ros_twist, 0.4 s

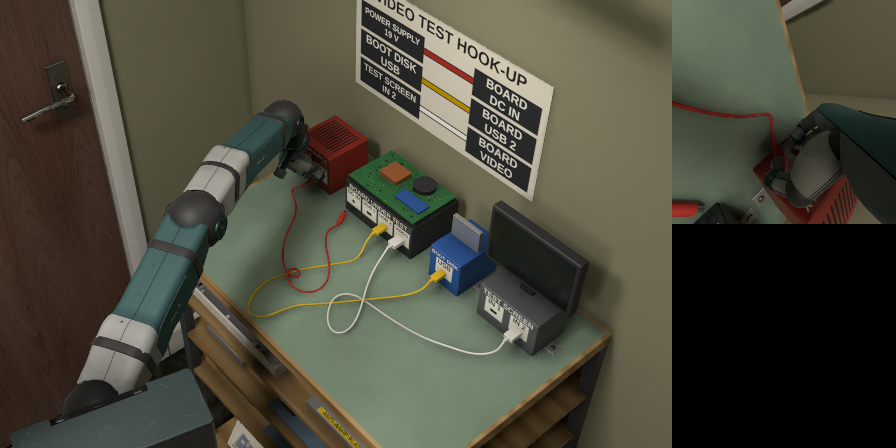R 565 -580 35, -25 -59 -77, 87 21 -45, 3, tips 21 33 107, 18 58 109, 7 45 63. Base. Camera -831 39 1382, 65 -31 -70, -43 -90 0

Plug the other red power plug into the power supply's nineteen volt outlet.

twist: {linear: {x: -0.002, y: 0.000, z: 0.005}, angular: {x: 0.00, y: 0.00, z: 0.00}}
gripper: {position: 0.013}
thumb: {thumb_x: -0.008, thumb_y: -0.012, thumb_z: -0.002}
index: {index_x: -0.003, index_y: 0.018, index_z: -0.003}
middle: {middle_x: 0.000, middle_y: -0.004, middle_z: 0.023}
cmd_vel: {linear: {x: 0.000, y: 0.000}, angular: {z: 0.000}}
